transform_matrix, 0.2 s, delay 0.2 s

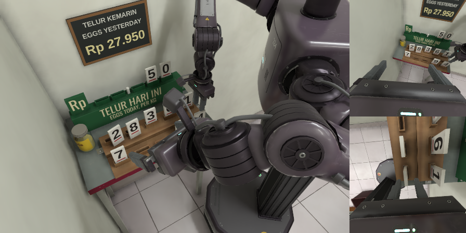R 334 -50 135, 4 3 -100, 62 -78 1, 34. L 389 349 420, 63 -46 -63, -62 -78 -4, 110. Base. Camera 294 621 809, 14 -65 -74, -99 -17 -4
right matrix: 0.780 0.624 0.044 0.334 0.624 -0.781 0.027 -0.050 0.051 0.007 -0.999 0.135; gripper: 0.034
left matrix: 0.473 -0.620 0.626 0.389 -0.414 -0.784 -0.463 0.349 0.778 -0.041 -0.627 0.420; gripper: 0.110
base: 0.000 0.000 0.000

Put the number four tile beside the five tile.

right matrix: 0.779 0.625 0.042 0.329 0.625 -0.780 0.027 -0.045 0.050 0.005 -0.999 0.130
left matrix: 0.471 -0.620 0.627 0.389 -0.415 -0.783 -0.462 0.348 0.778 -0.043 -0.627 0.421
